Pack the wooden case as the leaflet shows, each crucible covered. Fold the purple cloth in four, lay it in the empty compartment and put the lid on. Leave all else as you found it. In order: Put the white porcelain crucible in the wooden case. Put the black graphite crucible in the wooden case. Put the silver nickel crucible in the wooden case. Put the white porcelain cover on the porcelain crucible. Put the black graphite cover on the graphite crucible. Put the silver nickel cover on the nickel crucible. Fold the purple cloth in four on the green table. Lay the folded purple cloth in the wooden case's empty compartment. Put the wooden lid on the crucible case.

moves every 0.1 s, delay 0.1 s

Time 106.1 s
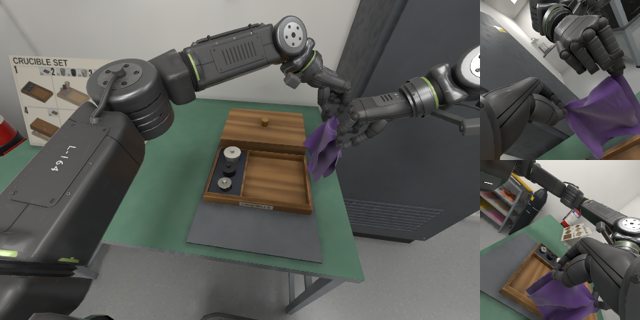C545 R552564326474596505405474517000t513533603i514545604m506538552r491536547l482535543e622544260 L556564352526597497404526510000t513464603i513452604m506462552r492464547l482465543e460537319

hold
hold
hold
hold
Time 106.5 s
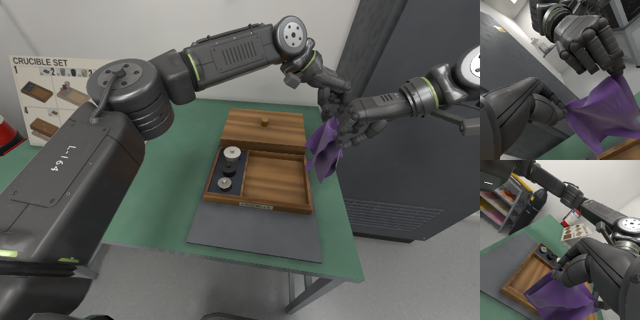C545 R552564326474596504405474517000t513533603i514545604m506538552r491536547l482535543e622544260 L556564352526597497404526510000t513464603i513452604m506462552r492464547l482465543e460537319

hold
hold
hold
hold
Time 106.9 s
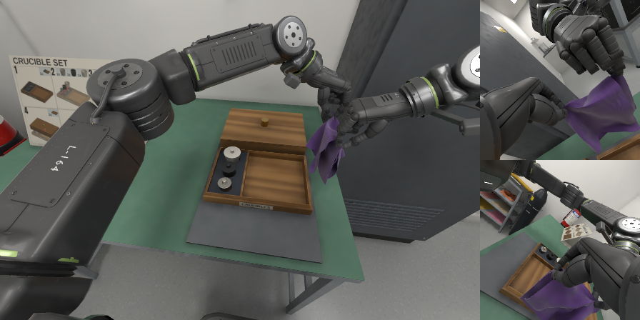C545 R552564326474596504405474517000t513533603i514545604m506538552r491536547l482535543e622544260 L556564352526597497404526510000t513464603i513452604m506462552r492464547l482465543e460537319

hold
hold
hold
hold
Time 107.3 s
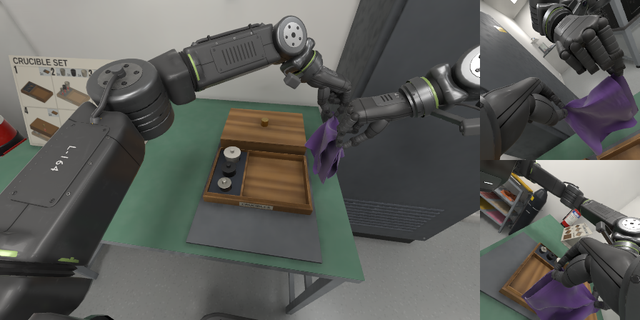C545 R552564326474596504405474517000t513533603i514545604m506538552r491536547l482535543e622544260 L556564352526597497404526510000t513464603i513452604m506462552r492464547l482465543e460537319

hold
hold
hold
hold
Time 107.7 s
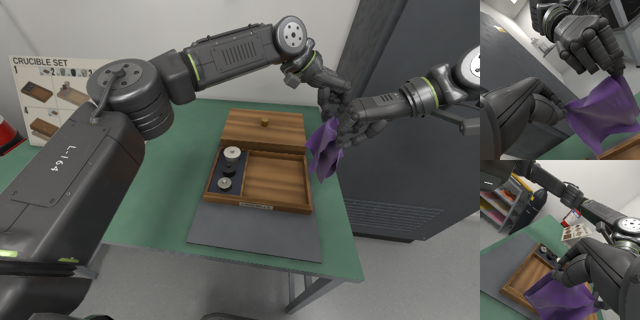C545 R552564326474596504405474517000t513533603i514545604m506538552r491536547l482535543e622544260 L556564352526597497404526510000t513464603i513452604m506462552r492464547l482465543e460537319

hold
hold
hold
hold
